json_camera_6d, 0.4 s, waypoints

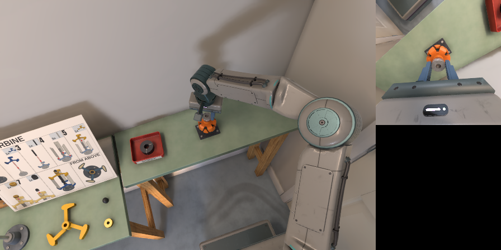R 72 -34 900, 10 45 89, -97 -15 18, 34. Base. Camera 907, -11 -46 -88
{"arm": {"position": [0.072, -0.034, 0.900], "rotation": [-0.213, 0.881, -0.423, -0.972, -0.149, 0.181], "gripper": 0.034}, "base": [0.000, 0.000, 0.000]}

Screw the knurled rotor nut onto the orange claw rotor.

{"arm": {"position": [0.072, -0.036, 0.897], "rotation": [-0.214, 0.881, -0.423, -0.972, -0.149, 0.181], "gripper": 0.000}, "base": [0.000, 0.000, 0.000]}
